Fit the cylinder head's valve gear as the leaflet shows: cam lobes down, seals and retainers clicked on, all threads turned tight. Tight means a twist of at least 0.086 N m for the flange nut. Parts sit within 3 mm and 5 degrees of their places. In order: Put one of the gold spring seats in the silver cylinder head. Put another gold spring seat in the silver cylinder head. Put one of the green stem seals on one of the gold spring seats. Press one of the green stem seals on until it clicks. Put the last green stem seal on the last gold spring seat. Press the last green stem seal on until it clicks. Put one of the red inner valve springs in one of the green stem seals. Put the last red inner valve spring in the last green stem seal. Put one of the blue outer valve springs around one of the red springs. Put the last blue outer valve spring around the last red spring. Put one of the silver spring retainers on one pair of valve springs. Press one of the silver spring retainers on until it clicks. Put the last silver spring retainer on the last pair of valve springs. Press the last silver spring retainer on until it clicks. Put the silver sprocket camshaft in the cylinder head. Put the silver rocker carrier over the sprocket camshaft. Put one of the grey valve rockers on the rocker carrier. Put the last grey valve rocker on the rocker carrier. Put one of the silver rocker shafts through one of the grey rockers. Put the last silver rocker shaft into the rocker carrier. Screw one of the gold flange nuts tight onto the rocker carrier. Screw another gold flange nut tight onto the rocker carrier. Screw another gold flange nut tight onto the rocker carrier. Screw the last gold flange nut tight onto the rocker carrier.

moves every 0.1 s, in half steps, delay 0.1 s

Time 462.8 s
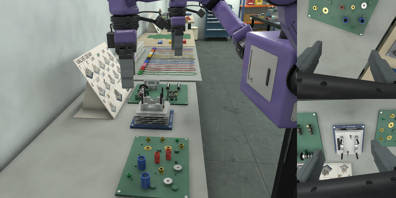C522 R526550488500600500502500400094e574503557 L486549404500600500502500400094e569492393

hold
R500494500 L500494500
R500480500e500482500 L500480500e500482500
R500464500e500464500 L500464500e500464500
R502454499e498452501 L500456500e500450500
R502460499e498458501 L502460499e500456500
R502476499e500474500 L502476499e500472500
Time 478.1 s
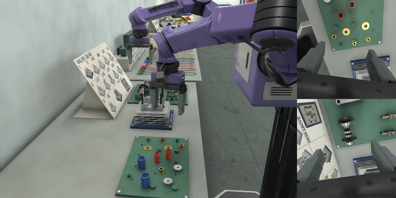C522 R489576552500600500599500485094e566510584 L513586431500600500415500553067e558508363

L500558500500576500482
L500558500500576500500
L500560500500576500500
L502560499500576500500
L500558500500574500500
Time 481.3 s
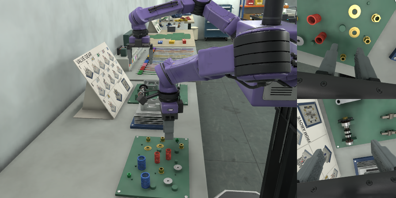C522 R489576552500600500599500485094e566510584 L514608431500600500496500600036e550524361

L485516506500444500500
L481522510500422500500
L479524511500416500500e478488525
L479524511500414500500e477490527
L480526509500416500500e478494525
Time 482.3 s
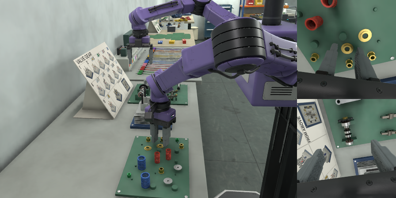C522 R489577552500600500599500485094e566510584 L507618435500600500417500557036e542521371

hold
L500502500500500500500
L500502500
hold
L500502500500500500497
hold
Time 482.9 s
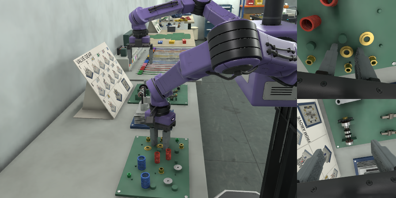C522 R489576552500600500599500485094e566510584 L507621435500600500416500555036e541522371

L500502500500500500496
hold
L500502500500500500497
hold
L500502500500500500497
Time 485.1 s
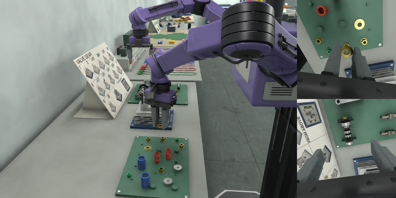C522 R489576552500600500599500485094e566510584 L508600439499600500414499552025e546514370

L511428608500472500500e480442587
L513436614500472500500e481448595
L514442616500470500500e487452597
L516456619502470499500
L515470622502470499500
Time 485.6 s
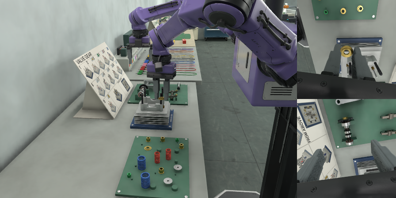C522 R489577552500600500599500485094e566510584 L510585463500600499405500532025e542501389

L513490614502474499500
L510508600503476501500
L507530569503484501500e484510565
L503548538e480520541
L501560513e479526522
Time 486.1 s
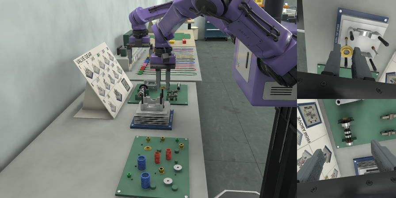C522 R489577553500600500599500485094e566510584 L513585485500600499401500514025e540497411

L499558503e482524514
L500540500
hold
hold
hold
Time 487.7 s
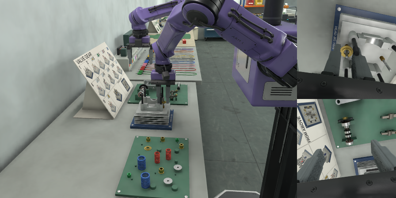C522 R489577552500600500599500485094e566510584 L513601486500600500401500514025e535504416

L500522500
L500520500
L500516500
L500510500
hold
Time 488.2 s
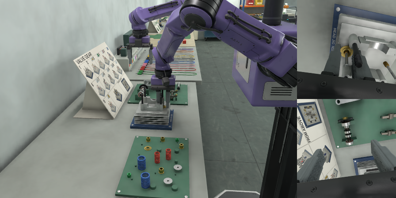C522 R489577552500600500599500485094e566510584 L513606486500600500401500514025e533506418

L500502500
hold
hold
L500500500500500500510
L502500499500500500509
hold
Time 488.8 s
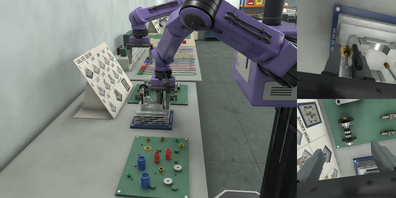C522 R489577552500600500599500485094e566510584 L513607486500600500401500514027e533506418

hold
hold
hold
L500468500e504490490
L499436498e513476479
L499400498e525462472
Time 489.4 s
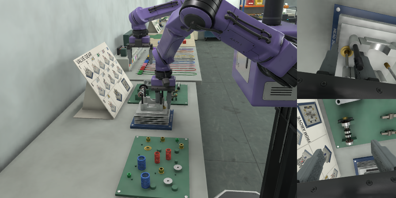C522 R489577552500600500599500485094e566510584 L513606486500600500401500514034e533506418

L499388492e531458470
L494402474e529464460
L483432451499498498500e523476447
L474470418499496498500e515492428
L466500393500496500503e514506414
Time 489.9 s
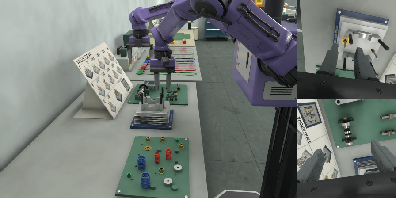C522 R489576553500600500599500485094e566510584 L512586482500600500401500514034e539498409

L463528381500494500500e509518409
L463548381e505528415
L464562385497494499500e502536423
L466570388497494499500
L467572390
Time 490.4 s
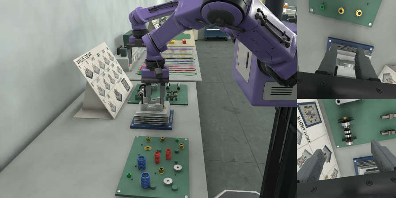C522 R489576552500600500599500485094e566510584 L504591457500600500401500510037e541502390

L467570392498496501500
L472564403498496501500
L477552421500496500500e507536456
L483532451e505526470
Le502514484
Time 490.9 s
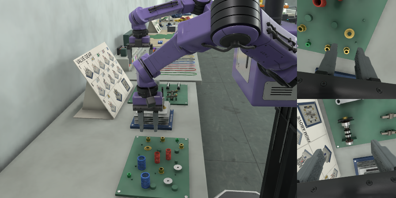C522 R489576552500600500599500485094e566510584 L497606435500600500400500507037e542511377

L498504494
hold
hold
L502520499498482501500
L502540499498466501500
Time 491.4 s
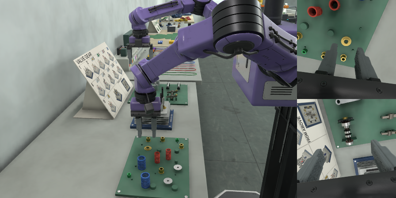C522 R489577552500600500599500485094e566510584 L496608432500600500400500506037e543513375

L502556499498458501500
L502558499501462502500
L502548499501474502500
L501536497e489518505
L500520500
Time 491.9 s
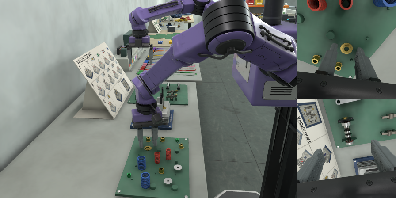C522 R489577552500600500599500485094e566510584 L496618432500600499402500481037e539514379

L500508500
hold
hold
L500502500500500500497
hold
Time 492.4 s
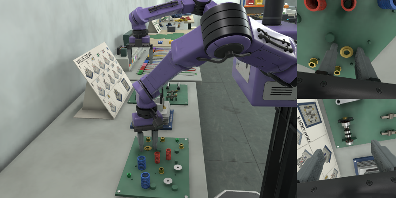C522 R489576552500600500599500485094e566510584 L496621432500600499402500479037e538516379

L498502501500500500497
hold
L497500499500500500497
hold
L500500500500500500497
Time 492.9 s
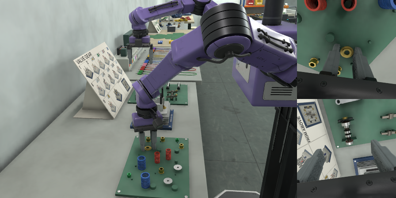C522 R489576552500600500599500485094e566510584 L496621432500600500402500479028e538516379

hold
L500500500500500500497
hold
hold
L500500500500500500496
L500500500500500500509
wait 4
L500470500
L501438502
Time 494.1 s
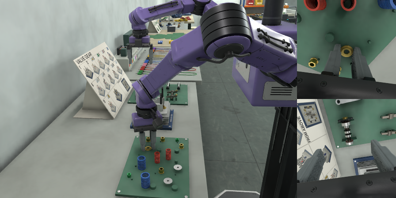C522 R489577552500600500599500485094e566510584 L496621432500600500402500479025e538516379

L499404513500502500500
L499392529500504500500e525456502
L497398560500510500500e509460527
L492414588500516500500e491468551
L490430609499520498500e478474572
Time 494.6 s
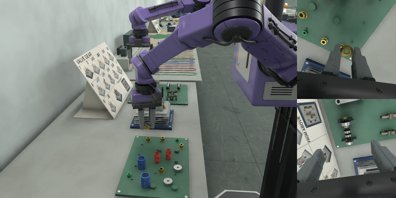C522 R489576552500600500599500485094e566510584 L496600438500600500402499483025e543507379

L489438618500522500500e473480581
L491442621500522500500e473486585
L491446623501520502500e475490589
L490458626500520500500e475500595
L489470628502520499500
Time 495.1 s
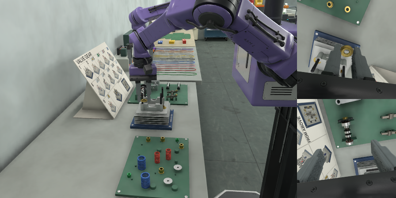C522 R489576552500600500599500485094e566510584 L493587464500600499400500499025e538503397

L489486628502520499500
L491498621503520501500
L494518594501516502500
L496538562501510502500
L495552530
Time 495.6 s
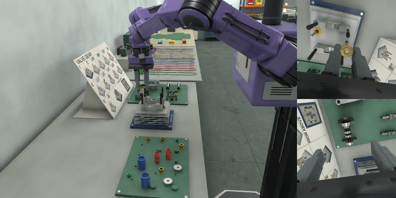C522 R489577553500600500599500485094e566510584 L492586490500600499401500513025e533507420

L498556510e485530511
L498540501
hold
hold
hold
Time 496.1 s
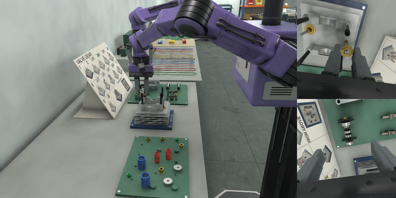C522 R489577552500600500599500485094e566510584 L491594492500600500401500514025e531512424

L500500500
L499502503
L499504503
L501506502
L502508499
L502512499
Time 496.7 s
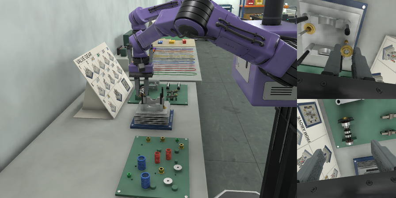C522 R489577552500600500599500485094e566510584 L491595493500600499401500514025e531512424

L500522500
L500530500
L500534500
L500534500
L500530500
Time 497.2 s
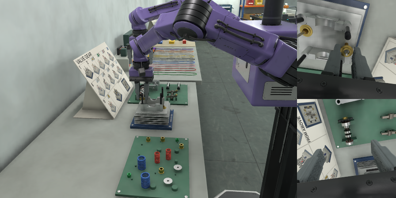C522 R489577552500600500599500485094e566510584 L491600493500600499401500514025e530514425

L500524500
L500520500
L500520500
L500516500
L501512497
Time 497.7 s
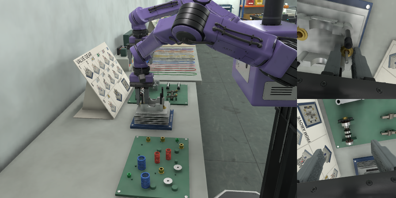C522 R489577552500600500599500485094e566510584 L491606493500600499401500514025e529517426

hold
hold
L500500500
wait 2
L500500500500500500510
L500500500500500500509
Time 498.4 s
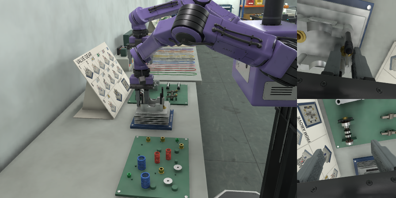C522 R489577552500600500599500485094e566510584 L491607493500600499401500514025e529517426

hold
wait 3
L500472500
L500442500e508476488
L500408500e515462483
L503394497e518456481
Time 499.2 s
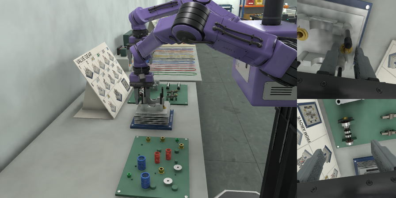C522 R489577552500600500599500485094e566510584 L491603493500600500401500514034e529515425

L511400485
L521422467
L538456441500498500500
L551482415500496500497
L562500400499496498500
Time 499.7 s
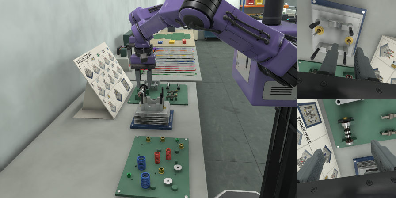C522 R489577553500600500599500485094e566510584 L494584488499600500401499514034e534505418

L568510393499496498497e534476395
L567528396499496498500
L564544399499496498497
L560560405499494498500
L558572410
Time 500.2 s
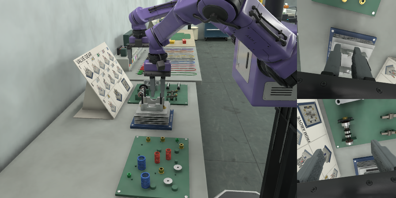C522 R489576552500600500599500486094e566510584 L508587466499600500401499510025e541500396

L557578413499496498500e517520432
L554576416499496498500e516526435
L548568428499496498500
L539554442500496500500
L524532464
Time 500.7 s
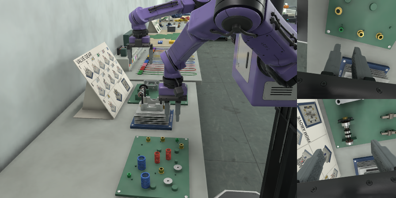C522 R489576552500600500599500485094e566510584 L520603447500600500400500507025e545504380

L513514484
hold
hold
hold
L499520498499500498500
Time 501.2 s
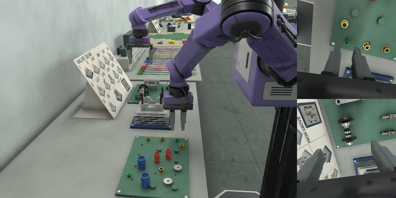C522 R489577552500600500599500485094e566510584 L523608442499600500400499506025e547505377

L499540498
L499554498
L498554501e471526514
L500544500
L502532499
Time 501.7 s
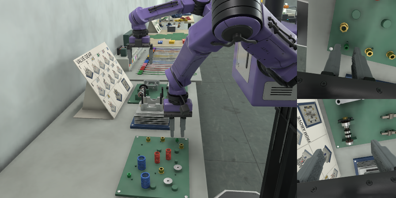C522 R489577552500600500599500485094e566510584 L523616442500600500400500506025e542508380

L502518499
hold
hold
hold
L500498500500500500482
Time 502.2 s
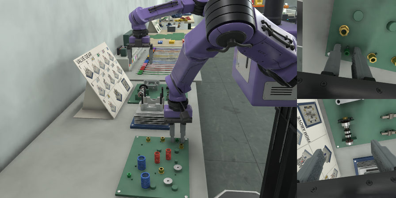C522 R489577552500600500599500485094e566510584 L523620442500600500400500506025e540510381

hold
hold
hold
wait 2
L500468500
L498436501
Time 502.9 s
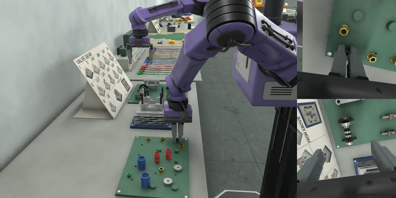C522 R489577552500600500599500485094e566510584 L523620442500600500400500506010e540510381

L498400510e543460479
L497384523e543458488
L491384550500504500500e526456515
L482394575500506500500e506458545
L478406596499508498500e488462570
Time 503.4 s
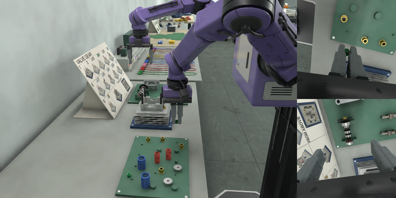C522 R489576552500600500599500485094e566510584 L522600446500600500400500506010e548502378

L474418609499506498500e481468584
L474434618500506500500e473478596
L473454622500506500500e470490604
L475476621502508499500e466502605
L477500610502506499500e468514598
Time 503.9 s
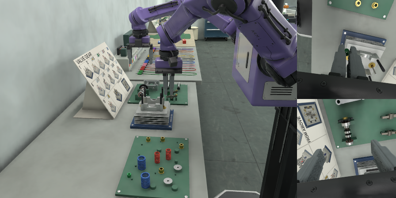C522 R489576552500600500599500485094e566510584 L516583469500600499401500511010e544495397

L482528579e471522575
L489550546e474526550
L495562519e477526527
L497562503
L498544501
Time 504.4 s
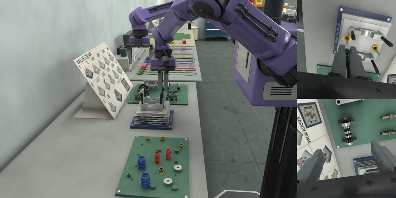C522 R489576553500600500599500485094e566510584 L513588485501600499401501514010e538499413

hold
hold
hold
L501500497500502500500
hold
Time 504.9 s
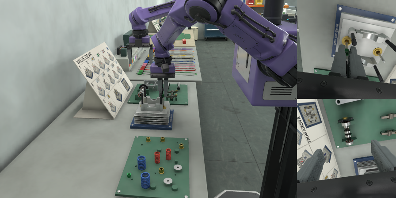C522 R489577552500600500599500485094e566510584 L513594486500600500401500514010e536501414

hold
L500502500
L500504500
L500508500
L500510500
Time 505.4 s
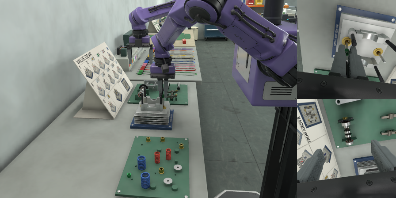C522 R489577552500600500599500485094e566510584 L513594486501600500401501515010e536502414

L500516500
L500520500
L500526500
L500528500
L500528500
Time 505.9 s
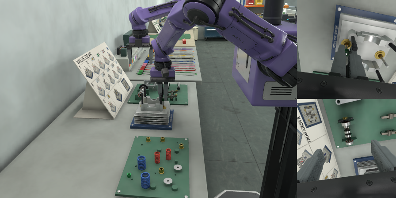C522 R489576552500600500599500485094e566510584 L513599486501600500401501515010e535503415

L500524500
L500518500
L500512500
L500506500
hold
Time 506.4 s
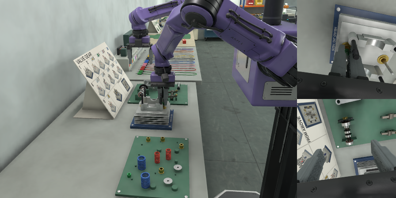C522 R489577552500600500599500485094e566510584 L513603486501600500401501515010e534505417

hold
L500500500500500500507
hold
hold
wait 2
L502492499
